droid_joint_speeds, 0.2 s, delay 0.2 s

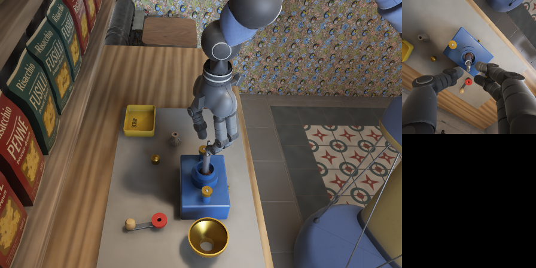R joints 129 27 -124 98 -70 31 48, 795 -154 251, 1 1 -100, -33 95 0, 22, tips 0 -23 177, 15 22 178, -15 22 178. Torso joints 591. Camera 1049 344 843, -29 -63 -72, -93 36 7

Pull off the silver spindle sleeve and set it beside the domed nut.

[-0.13, 0.01, -0.08, 0.06, 0.16, -0.16, 0.12, 0.85, 0.000, 0.000, 0.000, 0.000, 0.000, 0.000, 0.000, 0.000, 0.000, 0.002]
